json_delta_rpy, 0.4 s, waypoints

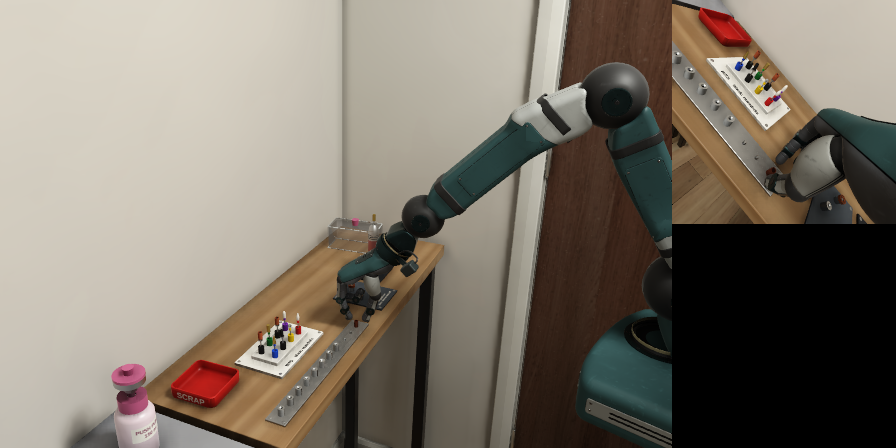R 537 257 32, 0 0 -100, 89 45 0, 8, tips 15 30 125, 16 63 126, 7 43 74. Camera -141 1071 661, 62 -69 -39, -74 -67 0

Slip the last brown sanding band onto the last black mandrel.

{"arm": {"position": {"x": 3.1, "y": 0.2, "z": -12.0}, "rotation": {"roll": 0.0, "pitch": 0.0, "yaw": -0.5}, "grip": 0.05, "thumb": {"thumb_x": 0.0, "thumb_y": 2.0, "thumb_z": 0.0}, "index": {"index_x": 0.0, "index_y": -0.9, "index_z": 0.0}, "middle": {"middle_x": 0.0, "middle_y": 0.2, "middle_z": -0.5}}}
